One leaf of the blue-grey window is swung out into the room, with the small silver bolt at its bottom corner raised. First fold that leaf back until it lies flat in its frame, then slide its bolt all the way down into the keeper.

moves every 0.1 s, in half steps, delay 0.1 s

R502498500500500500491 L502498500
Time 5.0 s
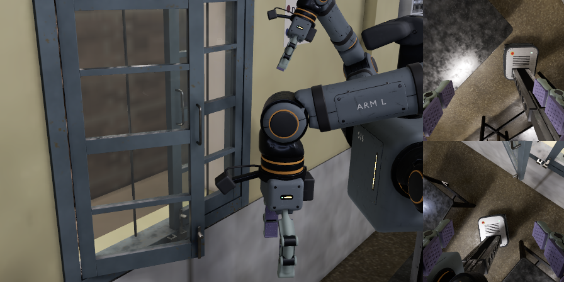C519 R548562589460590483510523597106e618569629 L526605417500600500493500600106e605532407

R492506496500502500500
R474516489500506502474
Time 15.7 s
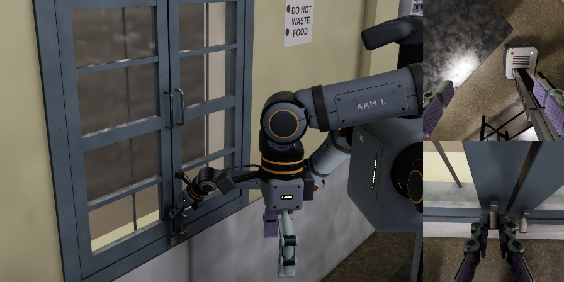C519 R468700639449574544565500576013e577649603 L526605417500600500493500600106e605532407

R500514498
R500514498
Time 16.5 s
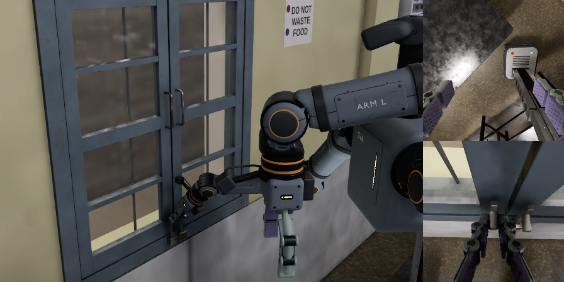C519 R468705639449574544565500576013e577650601 L526605417500600500493500600106e605532407

R500516498
R500514498
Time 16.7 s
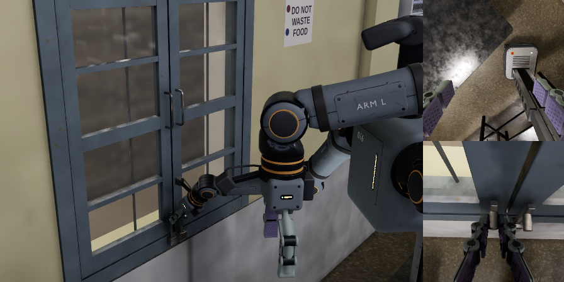C519 R468706639449574544565500576013e576650601 L526605417500600500493500600106e605532407

R500512498
R500508498
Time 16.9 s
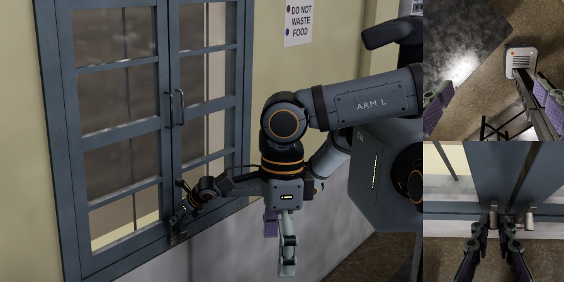C519 R468707639449574544565500576013e576651600 L526605417500600500493500600106e605532407

R500508498
R500510498
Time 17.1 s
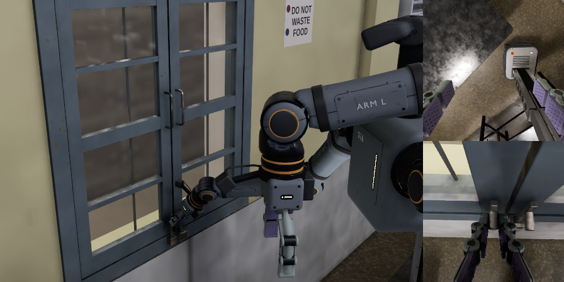C519 R468708639449574544565500576013e576651600 L526605417500600500493500600106e605532407

R500512498
R500500500
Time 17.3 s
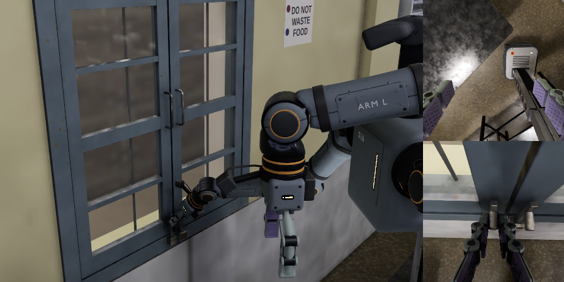C519 R468708639449574544565500576013e576651600 L526605416500600500493500600106e605532407

hold
hold
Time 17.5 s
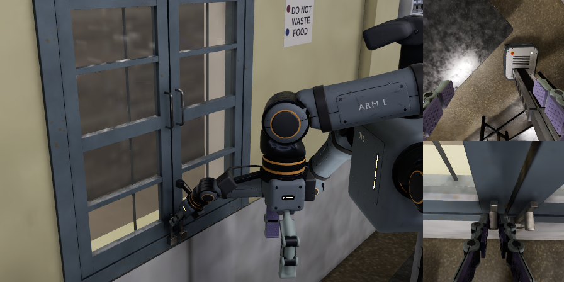C519 R468708638449574544565500576013e576651599 L526605416500600500493500600106e605532407

hold
hold
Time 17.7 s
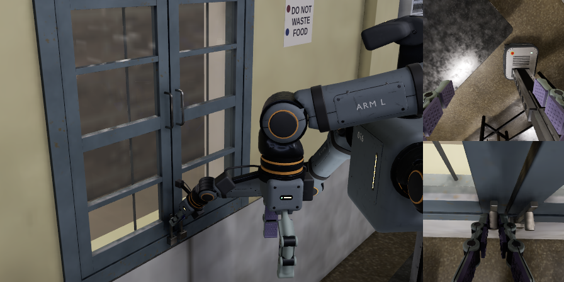C519 R468708639449574544565500576013e576651600 L526605417500600500493500600106e605532407

hold
R500500498500500500513
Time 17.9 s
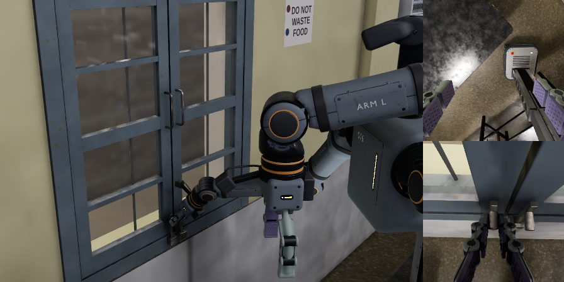C519 R468708639449574544565500576013e576651600 L526605416500600500493500600106e605532407

R500502498
hold
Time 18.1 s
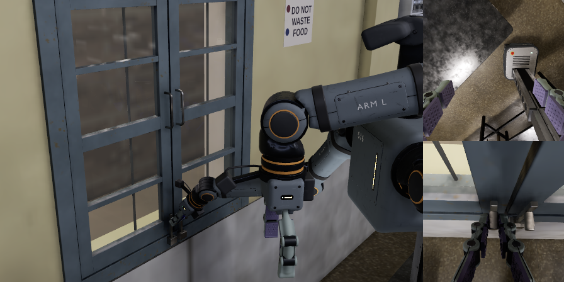C519 R468708639449574544565500576013e576651600 L526605417500600500493500600106e605532407

hold
hold
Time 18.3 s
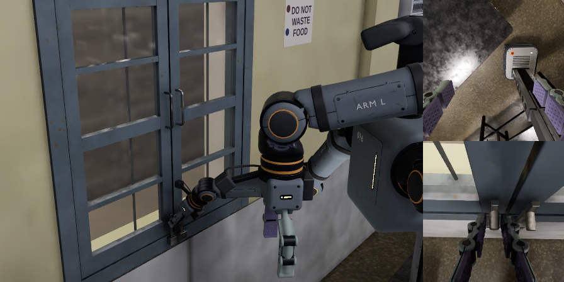C519 R468708638449574544565500576025e576651600 L526605417500600500493500600106e605532407

hold
hold
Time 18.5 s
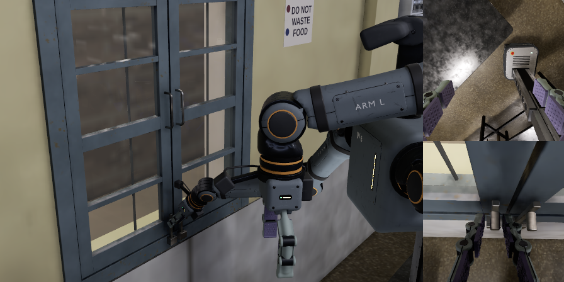C519 R468708638449574544565500576026e576651600 L525605417501600500493500600106e605532407

hold
hold
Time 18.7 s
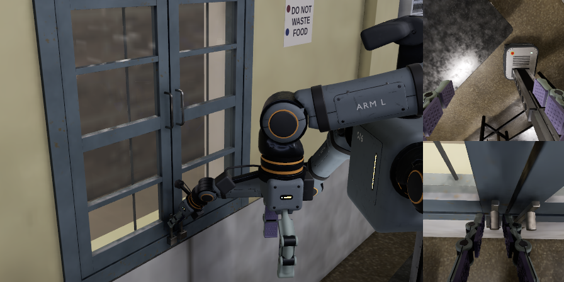C519 R468708638449574544565500576026e576651600 L526605417500600500493500600106e605532407

hold
R521498483500500500507
R544494464498500500533
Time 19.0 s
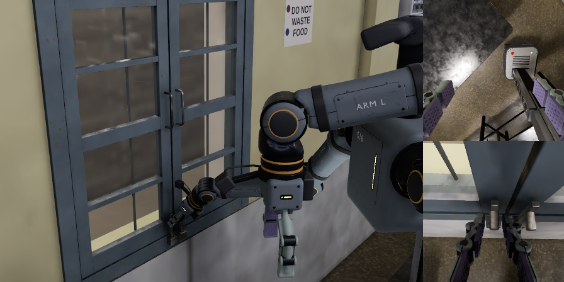C519 R468708638449574544565500576026e576651600 L526605417500600500493500600106e605532407

R568480443496500496500
R583462433492500492540
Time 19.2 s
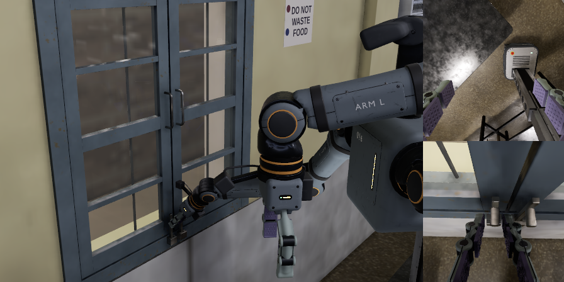C519 R470708636449574544565500576026e578652600 L525605417501600500493500600106e605532407

R587444428489500488540
R585434429487498483540
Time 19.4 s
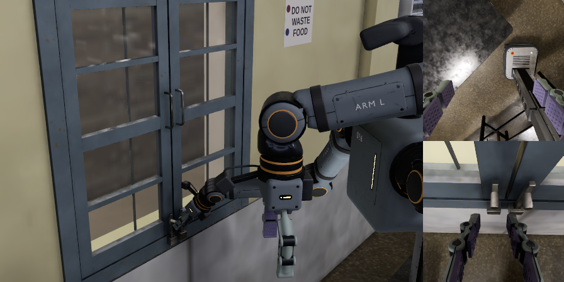C519 R476706631450575543565500576045e585652603 L526605417501600500493500600106e605532407

R573438439485498483540
R558448450487500485534
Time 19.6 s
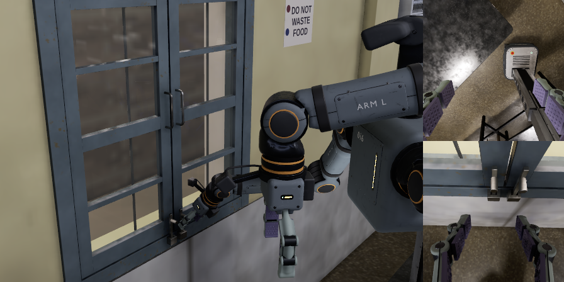C519 R483701626453578540565500576072e591650607 L526605417500600500493500600106e605532407

R537466470490500490500
hold
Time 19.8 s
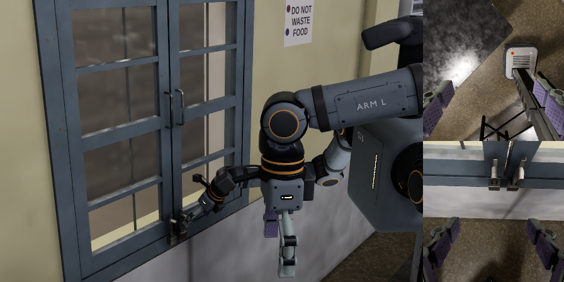C519 R488696621456582537565500576099e593646611 L526605417500600500493500600106e605532407

R510492494
hold
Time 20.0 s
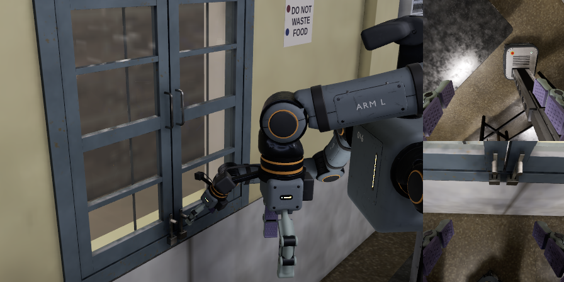C519 R490694620458583535565500576106e594644613 L526605417501600500493500600106e605532407

hold
hold
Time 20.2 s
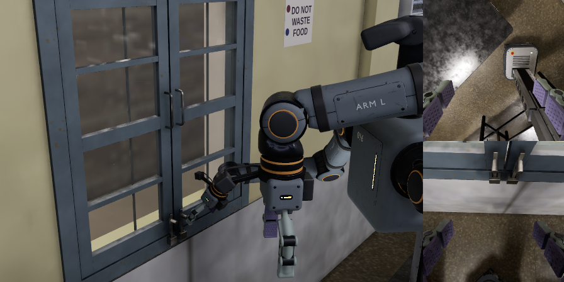C519 R490694619458584535565500576106e594644614 L526605417500600500493500600106e605532407

hold
hold
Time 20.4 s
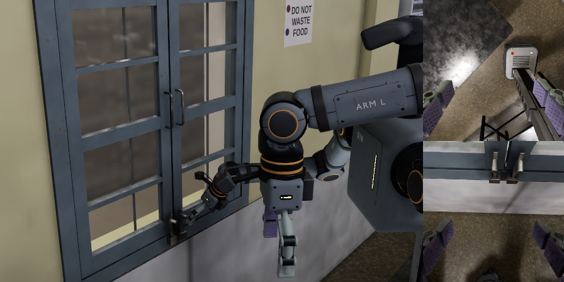C519 R490694619458584535565500576106e594644614 L526605417500600500493500600106e605532407

hold
hold
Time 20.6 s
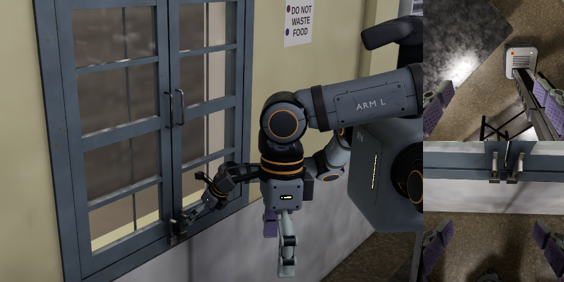C519 R490694619458584535565500576106e594644614 L526605417500600500493500600106e605532407

hold
hold
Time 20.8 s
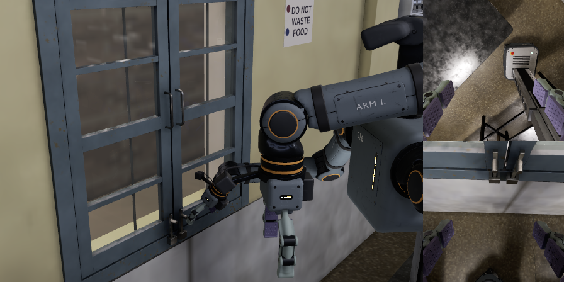C519 R490694619458584535565500576106e594644614 L526605417500600500493500600106e605532407

hold
hold
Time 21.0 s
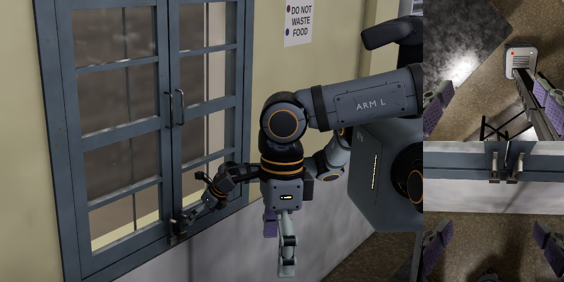C519 R490694619458584535565500576106e594644614 L526605417500600500493500600106e605532407

done
